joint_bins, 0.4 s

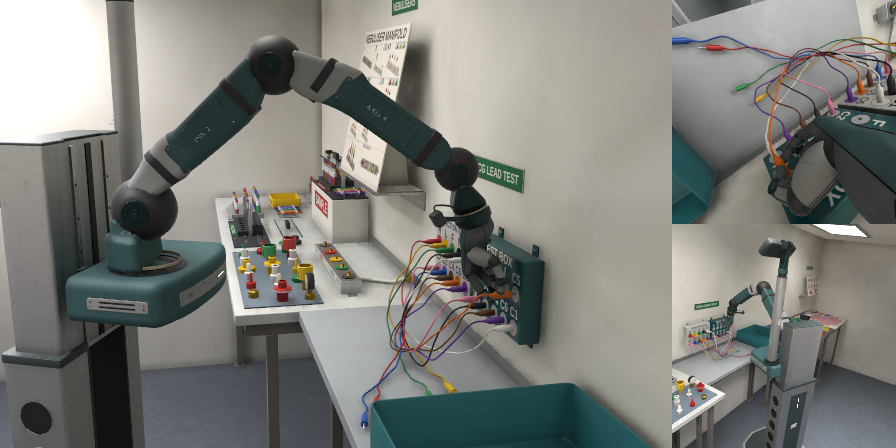R joints -10 37 88 34 -118, 687 76 192, 63 -43 -65, -25 67 -69, 2, tips 19 34 107, 20 56 108, 6 46 62. Torso joints 673. Base. Camera 653 -1091 575, -21 95 -22, 98 22 0

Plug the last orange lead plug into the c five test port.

128 132 122 130 129 0 129 134 124 129 123 124 128 128 128 128 128 128 128
